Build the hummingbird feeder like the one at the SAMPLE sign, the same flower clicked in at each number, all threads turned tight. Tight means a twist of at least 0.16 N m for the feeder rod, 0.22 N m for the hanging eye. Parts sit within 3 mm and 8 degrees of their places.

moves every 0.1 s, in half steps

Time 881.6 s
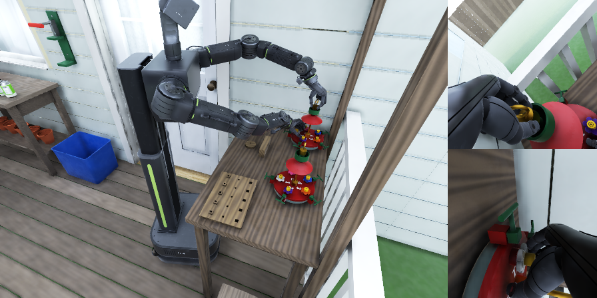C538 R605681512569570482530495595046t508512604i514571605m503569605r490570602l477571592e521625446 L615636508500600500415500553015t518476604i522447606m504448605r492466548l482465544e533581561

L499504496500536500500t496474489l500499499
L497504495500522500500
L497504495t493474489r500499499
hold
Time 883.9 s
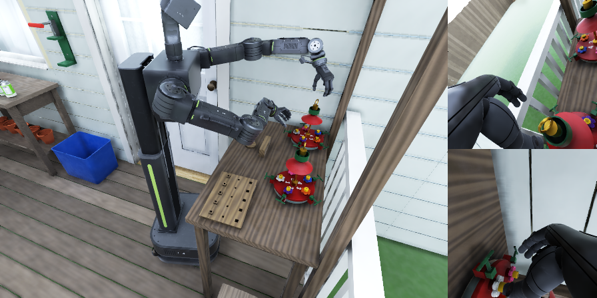C538 R583666520569571482530496595047t513510605i517569605m503569605r490570602l477571592e523624436 L615617508500600500454500589054t513494604i520427605m505427606r492466555l481466549e536581553

R432434524 L495494497500522500500
R448448518 L494498499
R471470509 Ll500501501
hold
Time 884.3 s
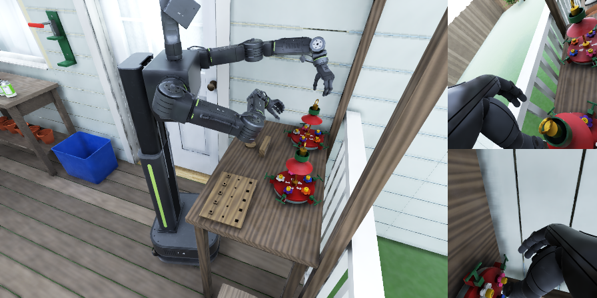C538 R575658523568571482530496595047t513510605i517569605m503569605r490570602l477571592e524621436 L615617508500600499459500591054t513494604i520427605m505427606r492466555l482467550e537582548

hold
hold
hold
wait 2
L490496498
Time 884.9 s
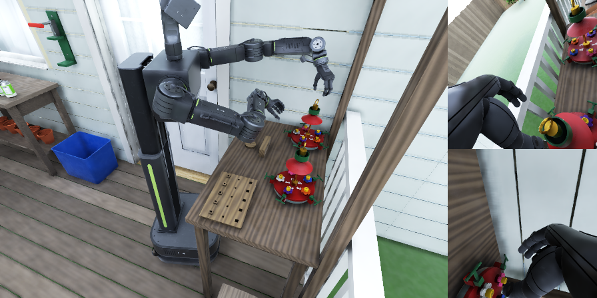C538 R575658523568571482530496595047t513510605i517569605m503569605r490570602l477571592e524621436 L615617508500600500459500591054t513494604i520427605m505427606r492466555l482467550e537582548

R499498496 L488496497
hold
R497498497
hold
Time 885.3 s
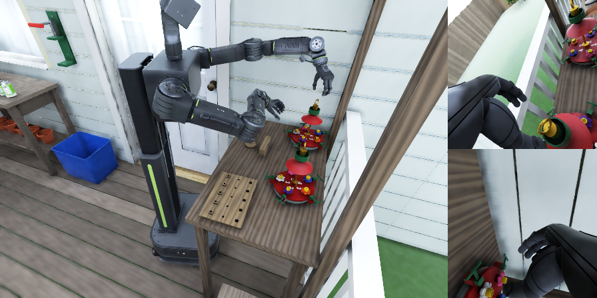C538 R575658523568571482530496595047t513510605i517569605m503569605r490570602l477571592e524621435 L615616508500600500459500591054t513494604i520427605m505427606r492466555l482467550e536581550

hold
hold
L485476488
L473454475
L456444456e491464520
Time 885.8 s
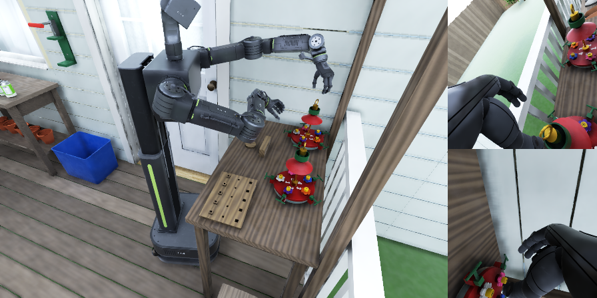C538 R575658523568571482530496595047t513510605i517569605m503569605r490570602l477571592e524621435 L612612505500600500459500591054t513494604i520427605m505427606r492466555l482467550e536580551

L439448439
L429456430500502500500
L428460428
L438468435
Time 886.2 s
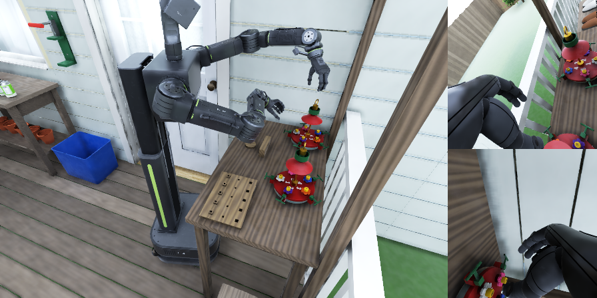C538 R575658523568571482530496595047t513510605i517569605m503569605r490570602l477571592e524621435 L601604493500600500460500591054t513494604i520427605m505427606r492466555l482467550e533573557

L451474448
L469484467
hold
hold
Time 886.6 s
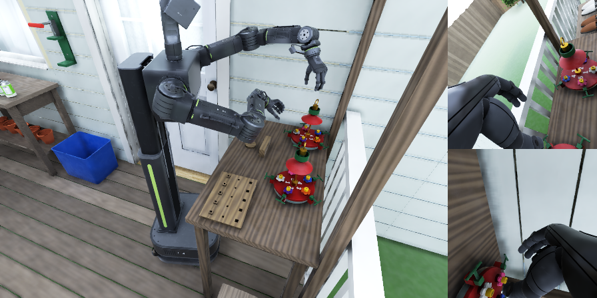C538 R575658523568571482530496595047t513510605i517569605m503569605r490570602l477571592e524621435 L596601488500600500460500591054t513494604i520427605m505427606r492466555l482467550e532571557

hold
L496500499
hold
hold
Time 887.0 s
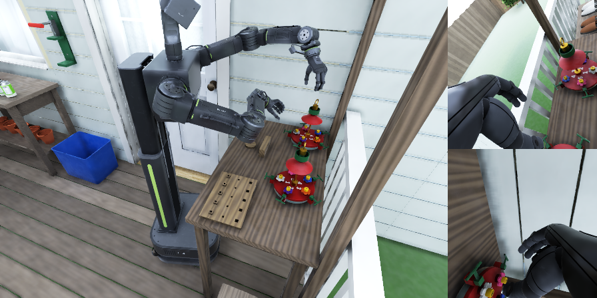C538 R575658523568571482530496595047t513510605i517569605m503569605r490570602l477571592e524621435 L596601488500600500460500592054t513494604i520427605m505427606r492466555l482467550e532571557

hold
hold
hold
hold
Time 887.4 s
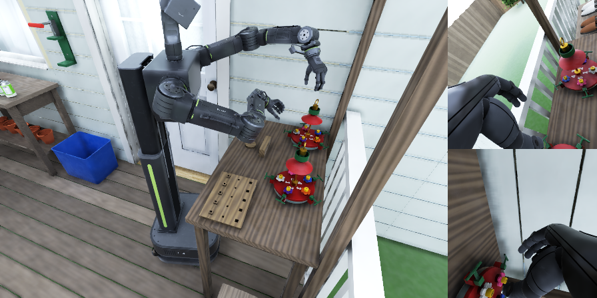C538 R575658523568571482530496595047t513510605i517569605m503569605r490570602l477571592e524621435 L596602488500600500460500592054t513494604i520427605m505427606r492466555l482467550e532571557

done
